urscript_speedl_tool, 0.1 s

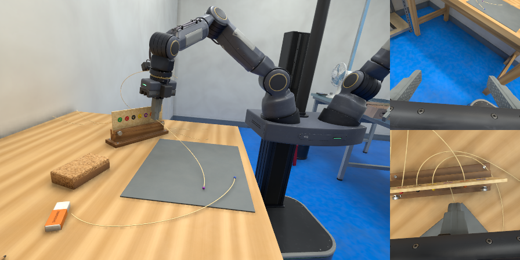R -119 192 715, -12 99 8, 65 2 76, 0. L 650 139 628, -69 60 -39, -55 -10 83, 110. Camera 1077, 2 31 95, 100 -7 0

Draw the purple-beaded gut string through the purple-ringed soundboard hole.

speedl(in_tool([0.062, -0.015, 0.001, 0.00, 0.00, 0.00]), a=5) # right
rq_move(255) # right
speedl(in_tool([0.000, 0.000, 0.000, 0.00, 0.00, 0.00]), a=5) # left
rq_move(0) # left
